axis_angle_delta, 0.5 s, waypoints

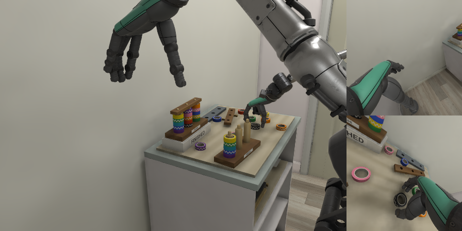R 463 -341 38, 0 0 -100, 96 -29 0, 59, tips 15 9 125, 24 85 126, 7 82 126, -10 40 66, -22 39 60. L 406 436 422, 0 0 -100, -100 0 0, 96, tips 15 12 123, 21 -106 124, 4 -106 125, -13 -107 122, -28 -104 102. Base. Camera 105 811 532, 53 -77 -36, -83 -55 -5

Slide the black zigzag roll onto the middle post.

right position: 0.0 0.0 -1.0; rotation: -0.38 -0.77 0.51 0.2; gripper: 4.3; thumb: 0.0 0.8 0.0; index: 0.0 -0.8 0.0; middle: 0.0 -1.2 0.0; little: 0.0 0.0 0.0
left position: 0.1 0.0 0.1; rotation: 0.76 0.52 0.40 0.1
base: 0.0 0.0 0.0
